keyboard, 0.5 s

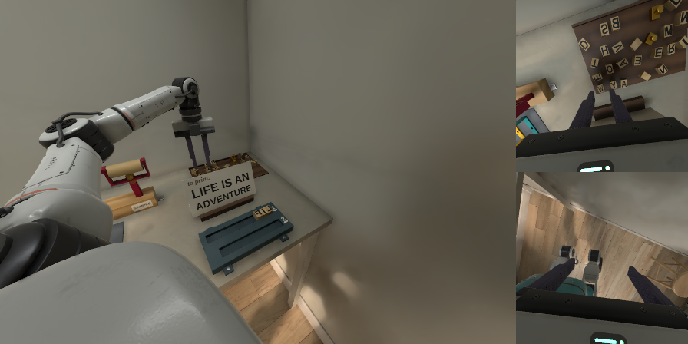R 272 230 -76, 0 100 0, 70 0 -71, 128. L -213 338 560, 3 100 -8, 92 0 39, 36. Base. Head 45 34. Camera 456, 0 56 83, 100 0 0

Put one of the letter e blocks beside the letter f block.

L> a18 f35 w15 k1 q8 l1
